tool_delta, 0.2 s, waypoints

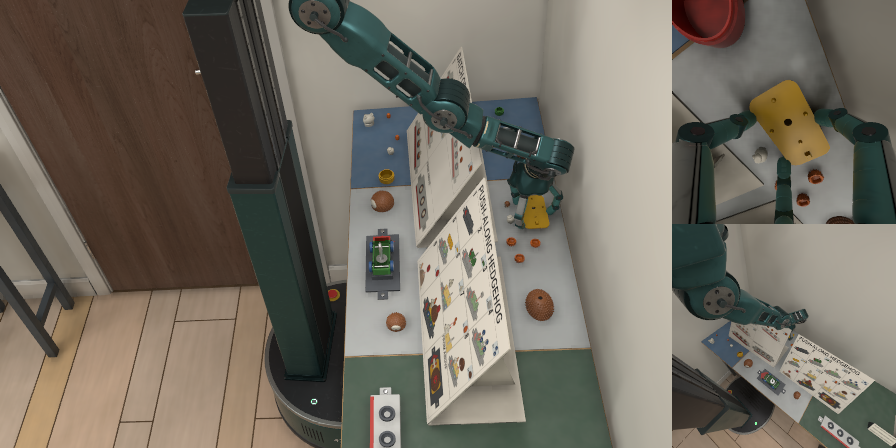R 293 1398 1274, 0 100 0, 48 0 -88, 75, tips 0 -45 152, 42 24 152, -38 22 152. Base. Camera 1417, -9 73 67, 99 12 0

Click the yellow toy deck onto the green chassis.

R500500499500500500484t500506499i488493498m509495499
